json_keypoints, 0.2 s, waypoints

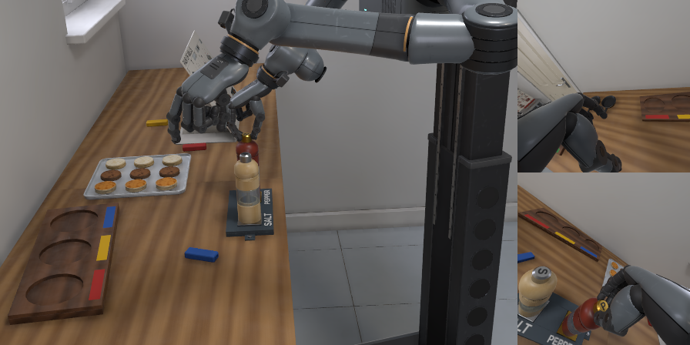R 427 -97 1036, 0 1 -100, 93 -36 0, 17, tips 16 30 123, 25 64 125, 6 63 124, -14 43 56. L 601 338 1221, 7 -19 -98, -91 -42 1, 46, tips 17 -4 124, 27 -88 125, 6 -44 75, -13 -40 66. Base. Camera 751 1391 1610, -21 -89 -41, -97 25 -6
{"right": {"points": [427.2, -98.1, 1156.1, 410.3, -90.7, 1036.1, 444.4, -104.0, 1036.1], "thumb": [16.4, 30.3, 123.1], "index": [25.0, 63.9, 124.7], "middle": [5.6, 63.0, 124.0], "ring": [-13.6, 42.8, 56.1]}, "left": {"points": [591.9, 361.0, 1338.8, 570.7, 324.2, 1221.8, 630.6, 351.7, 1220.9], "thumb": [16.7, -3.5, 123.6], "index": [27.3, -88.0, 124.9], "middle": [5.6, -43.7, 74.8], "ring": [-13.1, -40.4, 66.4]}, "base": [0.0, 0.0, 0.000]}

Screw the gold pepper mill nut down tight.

{"right": {"points": [427.2, -95.9, 1156.0, 417.0, -91.7, 1036.0, 435.9, -102.5, 1036.0], "thumb": [20.9, 58.1, 112.1], "index": [24.0, 47.9, 119.5], "middle": [5.6, 50.8, 118.9], "ring": [-13.4, 42.1, 56.7]}, "left": {"points": [591.6, 360.4, 1338.8, 570.5, 323.6, 1221.9, 630.2, 351.0, 1220.9], "thumb": [16.7, -3.2, 123.6], "index": [27.3, -87.7, 124.9], "middle": [5.6, -43.7, 74.9], "ring": [-13.2, -40.4, 66.5]}, "base": [-0.1, 0.0, 0.000]}
